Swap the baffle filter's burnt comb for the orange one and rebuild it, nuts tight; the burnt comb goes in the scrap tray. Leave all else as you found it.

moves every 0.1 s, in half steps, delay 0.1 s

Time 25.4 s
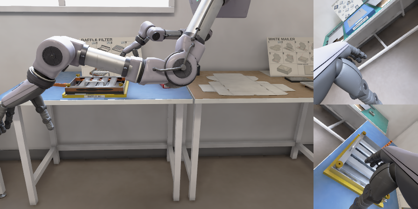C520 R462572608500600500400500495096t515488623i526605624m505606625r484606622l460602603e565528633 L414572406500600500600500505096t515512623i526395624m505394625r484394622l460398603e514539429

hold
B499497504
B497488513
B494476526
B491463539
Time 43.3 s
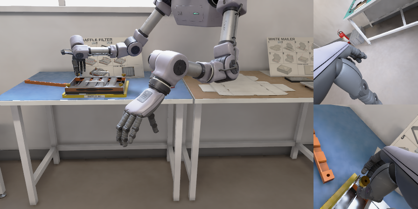C520 R376591641500600500469500595029t515524624i522568625m505567625r487567622l468568609e465549635 L487584420500600500584500554096t515512623i526395624m505394625r484394622l460398603e563551489

Rt500503500i500496500m500495500r500495500l501495500
Rt500503500i500496500m500499500r500495500l501495500
Rt500504500i500496500r500495500l501495500
Rt500499500i500496500m500501499r500495500l501495500
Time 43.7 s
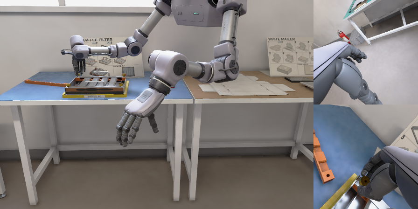C520 R376591641500600500469499595022t515527624i522563625m505563626r488561622l469562609e465549635 L487584420500600500584500554096t515512623i526395624m505394625r484394622l460398603e563551489

Ri500495500r500494500l501495500
Rt500504499i500498499m500497499r500499500l500499500
Rt501512498i500496498m500496499
Rt501511498
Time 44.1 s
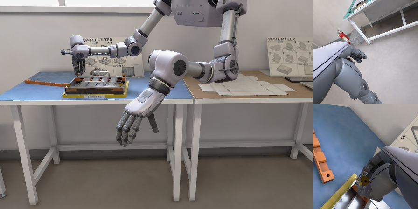C520 R376591642500600500469499595021t515526624i522561626m505564625r489555622l470556609e465549635 L487584420500600500584500554096t515512623i526395624m505394625r484394622l460398603e563551489

Rt501508499
R500500500500488500500t501509498i500495499m500496499
R501500498500466500500t501510497i499494498
R503500500500442500500t501511497m500495498
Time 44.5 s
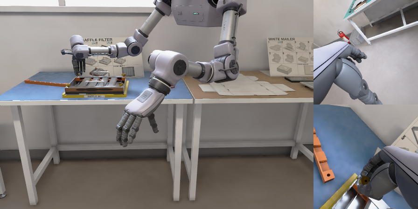C520 R376591641500600500466500594019t515529624i522561625m505563625r488557622l470558609e465549636 L487584420500600500584500554096t515512623i526395624m505394625r484394622l460398603e563551489

R503502500500422500500t500511497i499493498m500494498r500499500l500499500
R503500500500410500500t500513497i499492498m500493498
R504500501500408500500t500514496i499491497
R503500502500408500500t501516495
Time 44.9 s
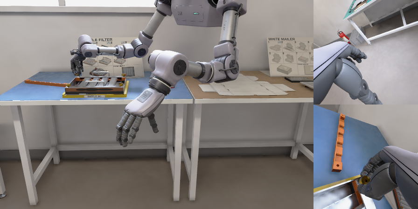C520 R377591641500600501424499565018t515529624i522561625m505563625r488556622l470557609e474553649 L487584420500600500584500554096t515512623i526395624m505394625r484394622l460398603e563551489

R503500502498406499500m500493497
R505500504498406499500
R505500504497406500500
R504500505497406500500
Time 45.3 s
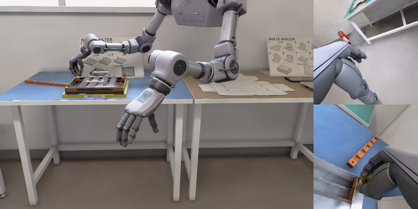C520 R377591640500600501400500503017t516530624i522561625m505563625r488556622l470557609e479547669 L487584420500600500584500554096t515512623i526395624m505394625r484394622l460398603e563551489

R504500505498406499500
R502500507498408499500
R501500508498408499500t500514496m500491497
R501500508500408500500
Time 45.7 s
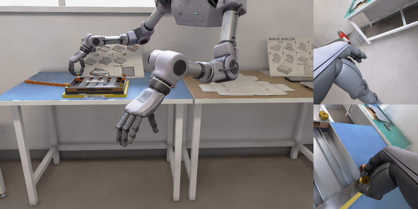C520 R378591641500600500421500439017t516531624i522561625m505564625r488556622l470557609e474536680 L487584420500600500584500554096t515512623i526395624m505394625r484394622l460398603e563551489

R500500507500406500500
R501500506498426499500
R499498504498462499500
hold
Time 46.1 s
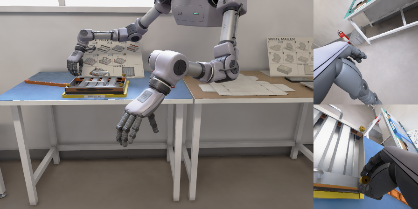C520 R378591641499600500470499405017t516530624i522561625m505563626r488556622l470557609e462532673 L487584420500600500584500554096t515512623i526395624m505394625r484394622l460398603e563551489

R499500504501498498500
hold
hold
R499498504
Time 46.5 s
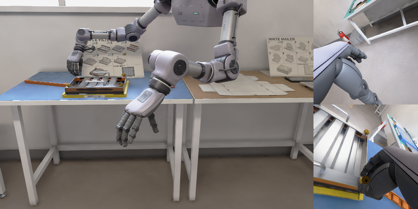C520 R378591641500600499476499403017t515530624i522561625m505564626r488556622l470557609e461532671 L487584420500600500584500554096t515512623i526395624m505394625r484394622l460398603e563551489

R499494504
R499492504
R499490504
R499492502
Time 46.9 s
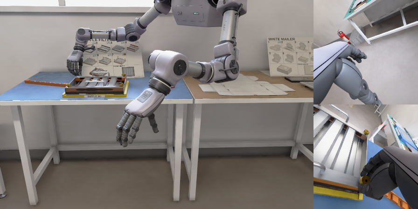C520 R378590641500600499476499403017t515530624i522561625m505564626r488556622l470557609e461532672 L487584420500600500584500554096t515512623i526395624m505394625r484394622l460398603e563551489

hold
R500498500t500509498i500495499
Rm500492496
Rt500510497
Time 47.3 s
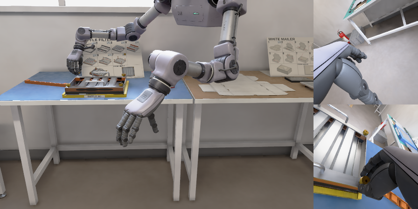C520 R378589642500600500476500403017t515530624i522560625m505563626r488556622l470557609e461531672 L487584420500600500584500554096t515512623i526395624m505394625r484394622l460398603e563551489

R499494502500502500500t500511497m500493497
R497482500500506500500
R494476501500514500500
R489476502500526500500
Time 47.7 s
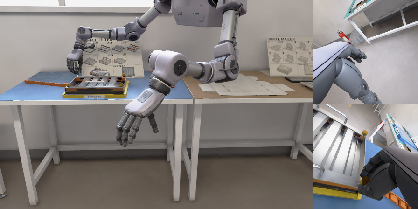C520 R378588642500600500474500403018t514529624i522560625m505563625r488556622l470557609e461531673 L487584420500600500584500554096t515512623i526395624m505394625r484394622l460398603e563551489

R487482500500536500500
R484488501500538500500
R482492501499538502500
R480494500499538502500t502513497
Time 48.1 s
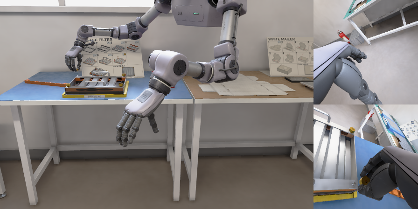C520 R375584642500600500452500412018t514529624i522560625m505563625r488556622l470557609e464530678 L487584420500600500584500554096t515512623i526395624m505394625r484394622l460398603e563551489

R480496500500538500500
R482498501500538500500t502514496
R482498501500538500500m500492497
R482500501500538500500t501514496
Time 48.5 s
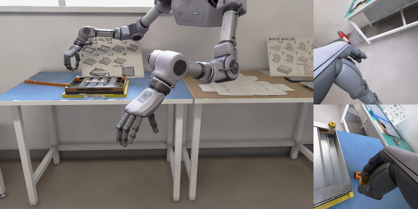C520 R371583642500600499430500428017t515529624i522560625m505563625r488556622l470557609e466532678 L487584420500600500584500554096t515512623i526395624m505394625r484394622l460398603e563551489

R481500498502538501500t501514496i500494498
R483500500502538501500t501516495i499493498m500491496
R482500501500536500500
R480500503500538500500
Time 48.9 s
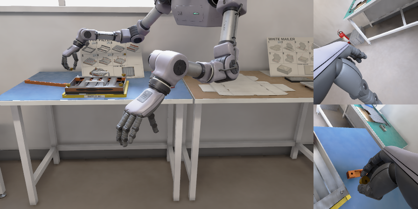C520 R367583642500600500413500450017t515529624i522560625m505563625r488556622l470557609e467536674 L487584420500600500584500554096t515512623i526395624m505394625r484394622l460398603e563551489

R480500500502538501500
R480500500502538501500
R480504500500536500500
R480508500500536500500
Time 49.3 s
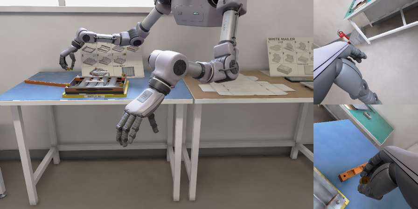C520 R363583643500600500403500476017t515530624i522560625m505563625r488556622l470557609e466539668 L487584420500600500584500554096t515512623i526395624m505394625r484394622l460398603e563551489

R487508500502528501500
R494504501502514501500
hold
hold
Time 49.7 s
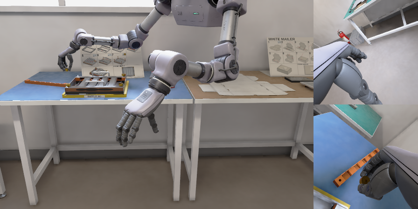C520 R360584643500600500400500496017t515530624i522560625m505563625r488556622l470557609e465542661 L487584420500600500584500554096t515512623i526395624m505394625r484394622l460398603e563551489

hold
B500501504
B500501518
R500500497 B500501536
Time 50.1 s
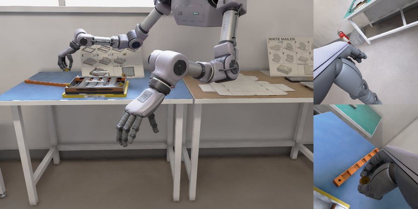C520 R360584642499600500400499495017t515530624i522560625m505563625r488556622l470557609e465542661 L487584420500600500584500554096t515512623i526395624m505394625r484394622l460398603e563551489

B500501553
B500501561
B500501564
R502500501 B500501556
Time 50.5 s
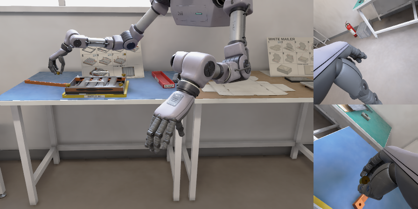C520 R355584614499600500402499482017t515530624i522560625m505563625r488556622l470557609e456542647 L511584411500600500576500565096t515512623i526395624m505394625r484394622l460398603e577551491

B500501543
B500500524
hold
hold
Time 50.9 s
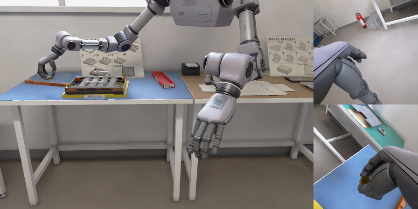C520 R354584588500600500405500469017t515530624i522560625m505563625r488556622l470557609e449542633 L535584407500600500567500574096t515512623i526395624m505394625r484394622l460398603e590551494

hold
hold
hold
hold
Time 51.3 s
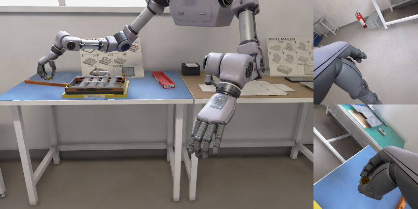C520 R353584589500600500405499469017t515530624i522560625m505563625r488556622l470557609e449542634 L535584407500600500567500574096t515512623i526395624m505394625r484394622l460398603e589551494

hold
R500516500
R501534498
R501556496
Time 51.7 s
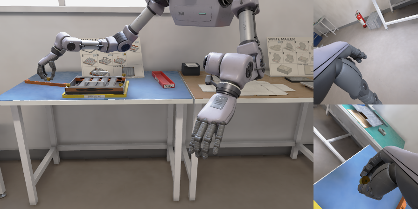C520 R353586589499600500405499469017t515530624i522560625m505563625r488556622l470557609e450542634 L535584407500600500567500574096t515512623i526395624m505394625r484394622l460398603e589551494

R501572496i500494498m500490495
R500570497
R500562500
R500544500500500500500
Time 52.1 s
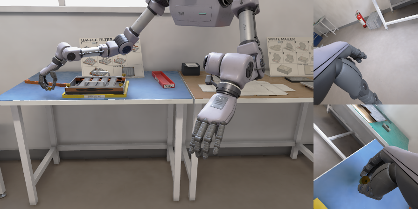C520 R353600588500600500405500469017t515530624i522560625m505563625r488556622l470557609e451545628 L535584407500600500567500574096t515512623i526395624m505394625r484394622l460398603e589551494

R500530500
R500514500
hold
hold
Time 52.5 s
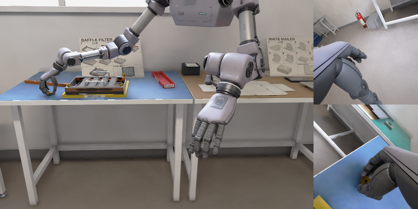C520 R353606588500600500405500469017t515530624i522560625m505563625r488556622l470557609e452546625 L535584407500600500567500574096t515512623i526395624m505394625r484394622l460398603e589551494

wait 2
Rt500508498i500497499m500495498
Rt499500500i500499500m500499500
Rt500499500i500501500m500501500r500501500l500501500
hold
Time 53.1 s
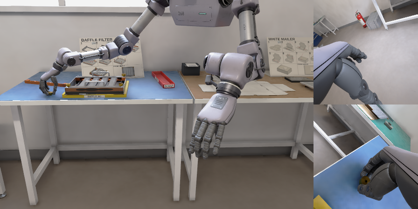C520 R353606588500600500405500469019t514528624i522561625m505563625r488556622l470557609e452546625 L535584407500600500567500574096t515512623i526395624m505394625r484394622l460398603e589551494

Rt501500500i500501500m500501500r500502500l500502500
Ri500502500m500501500r500502500l500502500
Rt500496500i500505500m500505500r500505500l499505500
Rt500492500i501510500m500508500r499511500l498510500
